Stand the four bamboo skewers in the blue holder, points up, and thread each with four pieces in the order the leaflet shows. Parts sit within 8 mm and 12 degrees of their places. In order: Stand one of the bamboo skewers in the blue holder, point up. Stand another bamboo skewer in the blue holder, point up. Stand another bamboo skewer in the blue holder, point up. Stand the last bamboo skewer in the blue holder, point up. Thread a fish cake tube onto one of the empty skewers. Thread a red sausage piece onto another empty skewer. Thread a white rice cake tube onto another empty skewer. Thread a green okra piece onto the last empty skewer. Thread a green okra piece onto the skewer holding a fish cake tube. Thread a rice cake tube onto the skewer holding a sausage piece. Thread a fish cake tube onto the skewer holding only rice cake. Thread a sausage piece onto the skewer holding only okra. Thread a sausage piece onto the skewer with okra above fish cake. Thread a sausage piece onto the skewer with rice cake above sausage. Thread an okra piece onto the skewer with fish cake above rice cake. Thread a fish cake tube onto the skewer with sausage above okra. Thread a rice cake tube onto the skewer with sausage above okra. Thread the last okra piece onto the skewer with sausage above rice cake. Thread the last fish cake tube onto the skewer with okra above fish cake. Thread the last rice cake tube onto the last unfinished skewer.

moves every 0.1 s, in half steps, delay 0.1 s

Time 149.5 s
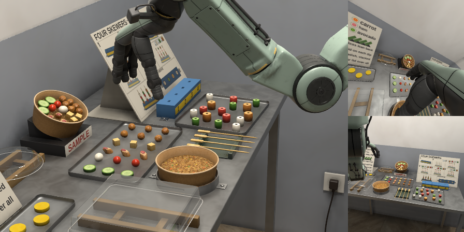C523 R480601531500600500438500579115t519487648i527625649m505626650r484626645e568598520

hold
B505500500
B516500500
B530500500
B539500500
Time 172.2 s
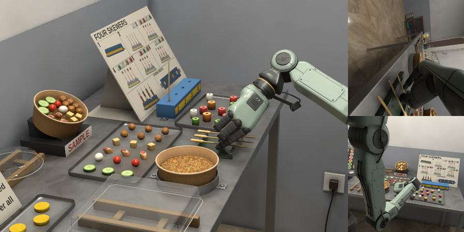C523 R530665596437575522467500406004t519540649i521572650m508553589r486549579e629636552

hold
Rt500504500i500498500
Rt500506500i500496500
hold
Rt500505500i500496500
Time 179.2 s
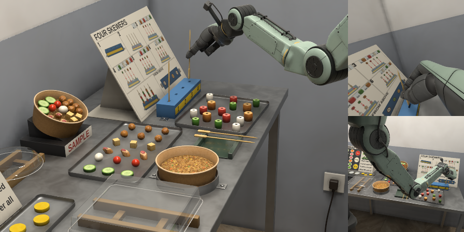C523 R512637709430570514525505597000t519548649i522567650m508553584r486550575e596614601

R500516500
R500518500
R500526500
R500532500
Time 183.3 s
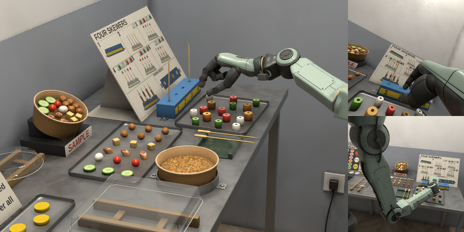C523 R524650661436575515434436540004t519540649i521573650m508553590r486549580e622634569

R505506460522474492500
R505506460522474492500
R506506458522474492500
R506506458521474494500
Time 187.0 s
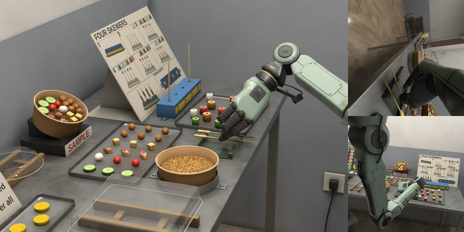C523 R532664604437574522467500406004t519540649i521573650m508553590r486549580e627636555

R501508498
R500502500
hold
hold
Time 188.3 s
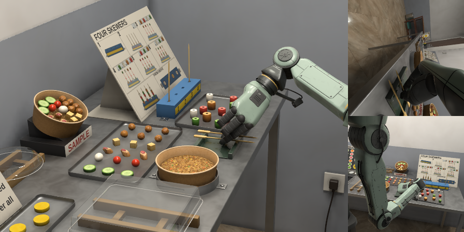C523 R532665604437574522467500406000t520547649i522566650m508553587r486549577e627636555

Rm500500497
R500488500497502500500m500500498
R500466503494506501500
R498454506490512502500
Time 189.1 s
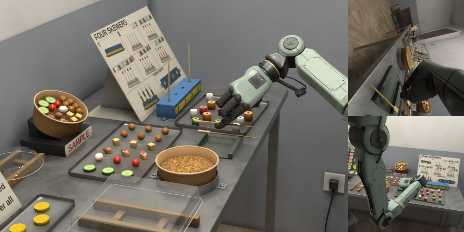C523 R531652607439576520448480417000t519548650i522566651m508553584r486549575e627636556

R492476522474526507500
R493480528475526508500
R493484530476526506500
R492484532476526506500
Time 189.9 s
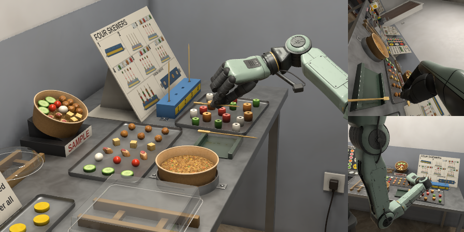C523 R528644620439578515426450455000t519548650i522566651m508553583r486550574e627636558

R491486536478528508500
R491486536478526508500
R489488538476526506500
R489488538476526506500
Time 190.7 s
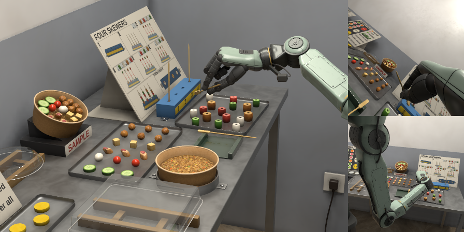C523 R523639637436576511424435509000t519548650i522566651m508553583r486550574e626635561

R490490541478528505500
R488492539476528506500
R488492539476526506500
R490492541476526506500
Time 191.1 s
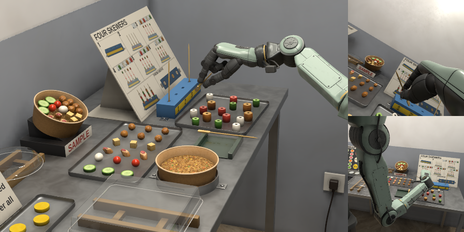C523 R520637647435575510433437539000t519548650i522566651m508553583r486550574e624635563

R490494541476528506500
R490494541476528506500
R488494542476526506500
R488496542476526506500
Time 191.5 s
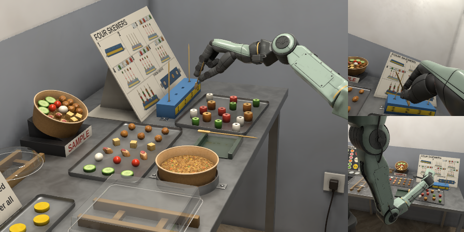C523 R517635656433574508447444563000t519548650i522566651m508553583r486550574e621634566

R488496542476526506500
R488498542478526505500
R488498542478528505500
R488498542476528506500
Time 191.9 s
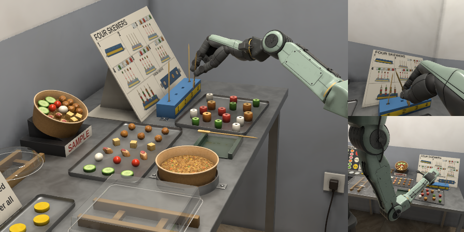C523 R515635665431572509462454580000t519548650i522566651m508553583r486550574e617632571

R489498545476526506500
R489498545475526505500
R487498544475526505500
R487500544478526505500
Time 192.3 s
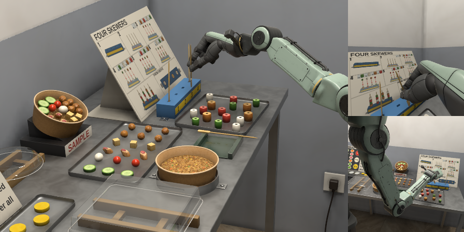C523 R512634676429570508483472594000t519548650i522566651m508553583r486550574e611630577

R489500545478528505500
R489500545475528505500
R489500545476526506500
R488502542476524506500
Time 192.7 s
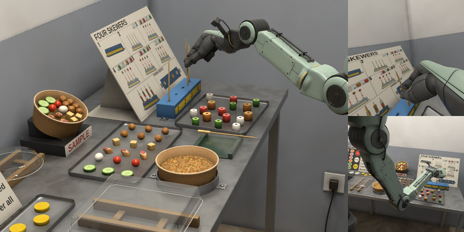C523 R509635685427568510502488599000t519548650i522566651m508553583r486550574e605625585

R489502538481522505500
R490500531485518503500
R494500523487514503500
R497500516490510502500
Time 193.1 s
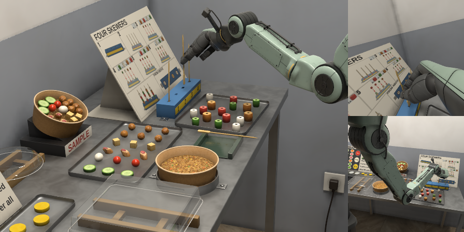C523 R507635693426567511516501599000t519548650i522566651m508553583r486550574e599621591

R498500509494506501500
R498500506
R499500502500502500500
R500500500
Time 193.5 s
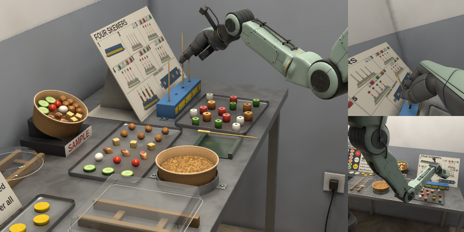C523 R507635694426567511519504598000t519548650i522566651m508553583r486550574e598620592

R500500500
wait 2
R501508498500502500500
R500518497
R500518497
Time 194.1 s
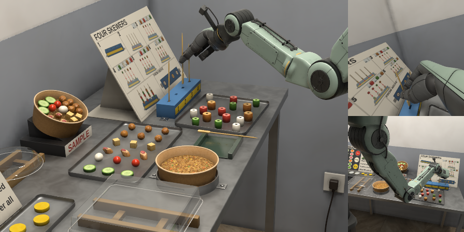C523 R507636694427567512520504598000t519548650i522566651m508553583r486550574e598620591

R501514498
R500516500
R500520500
R500526500
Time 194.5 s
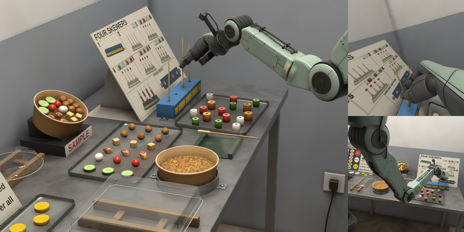C523 R507640694427567512520504598000t519548650i522566651m508553583r486550574e599621590

R500530500
R500528500
R500524500
R501514498
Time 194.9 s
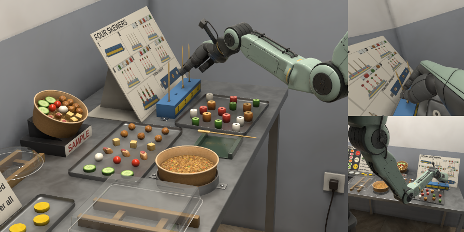C523 R507646694427567512520504598000t519548650i522566651m508553583r486550574e599621590

R501504498
R500500500
hold
Rt501504499i501496499
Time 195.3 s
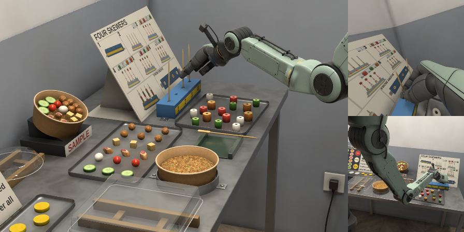C523 R507648694426567512520504598000t519548650i522566651m508553583r486550574e599621590

R500500500t500501500i500499500
R500502500t500499500i500501500
hold
Rt500499500
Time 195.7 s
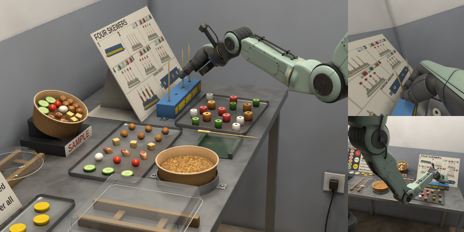C523 R507648694426567512520504598000t519546650i522566651m508553583r486550574e599621590

Ri499505501
R500500500t500498499i499507500
Rt500495499i498511499m500500502r500500502
R503498500t501493499i499512499m500500504r500499503
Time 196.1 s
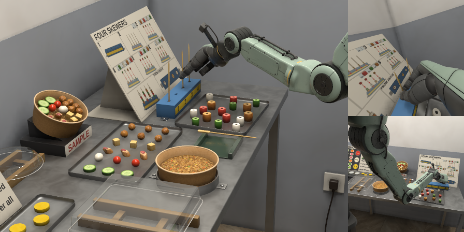C523 R507648694427567512520504598000t519544650i521568651m508553583r486550574e599621590

R516488493503498500500t500496499i499504499m500500503r500499504
R531480484507492498500t500499500i500499500m500500503
R530484476515484497500r500500502
R520494470522478495500t500501500i500498500m500500502
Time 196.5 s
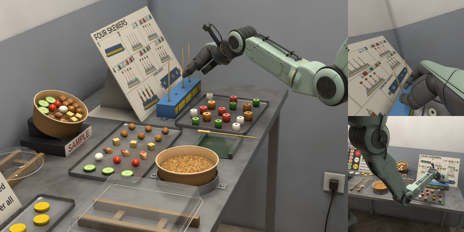C523 R511645691427567512516500599005t519539649i521574650m508553588r486549579e604625586

R512502466524476494500
R510506466524474494500
R510506466525474495500
R510506466525474495500
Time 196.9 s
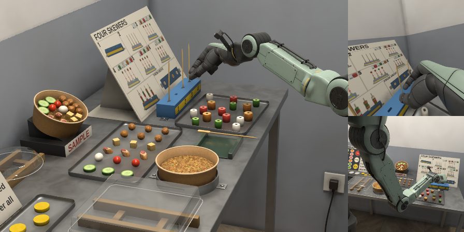C523 R514646683428569511494478597004t519540649i521573650m508553589r486549579e611629579

R508504468525474495500
R508506468524474494500
R510506466524474494500
R510504466525474495500
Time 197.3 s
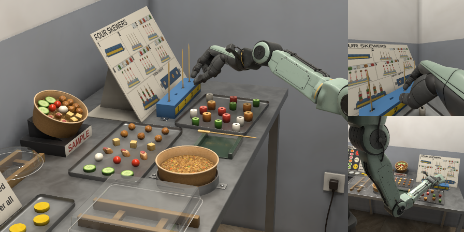C523 R516647676430570510476463590004t519540649i521573650m508553589r486549579e615631574

R510506466525474495500
R510506466524472494500
R510508466524472494500
R508506468524474494500
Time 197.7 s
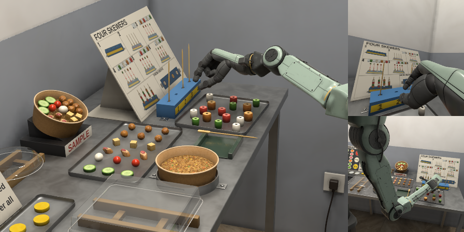C523 R519648668431572510455447572004t519540649i521573650m508553589r486549579e619633570

R510506466524474494500
R510504466525474495500
R508504468524474494500
R508506468524472494500
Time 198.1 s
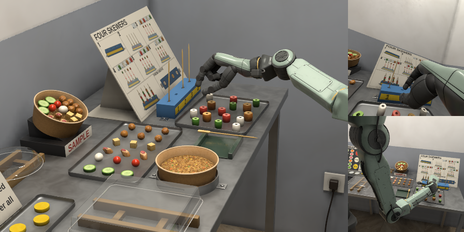C523 R521649661433573511442439553004t519540649i521573650m508553589r486549579e622634568

R508508465524472494500
R508508465524474494500
R510506466525474492500
R510506466525474492500
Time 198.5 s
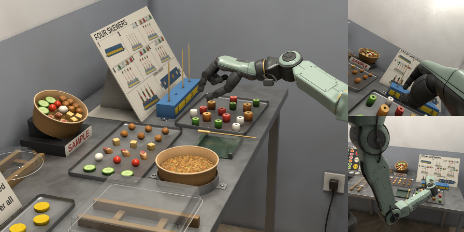C523 R523651654434574512430434528004t519540649i521573650m508553589r486549579e623634567

R508506468524474494500
R508506468524472494500
R510506466524472494500
R510506466525474492500
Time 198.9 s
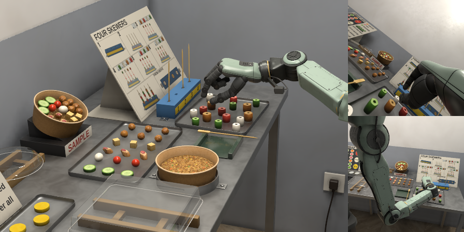C523 R525652645436575514424435496004t519540649i521573650m508553589r486549579e624634567

R510506466523474491500
R510506466522474492500
R508506468524474494500
R510506466524474494500
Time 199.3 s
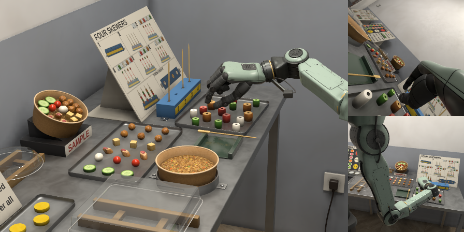C523 R527653639437576516423442473004t519540649i521573650m508553589r486549579e624634566

R510506466522474492500
R508506465523474491500
R508506465525474492500
R510506466524474494500
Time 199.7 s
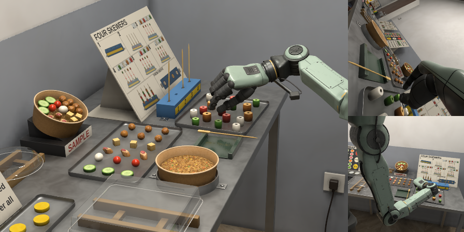C523 R529654631438576518428454448004t519540649i521573650m508553589r486549579e624634565

R510504466524472494500
R510506466525472492500
R508506468524474494500
R510506466522476492500
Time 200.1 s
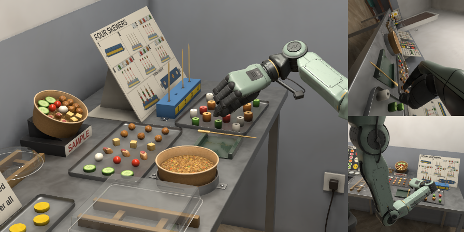C523 R532656623438575520440470426004t519540649i521573650m508553589r486549579e624635564

R508504465523474491500
R510506466525474492500
R508506468524476494500
R509506471521478494500
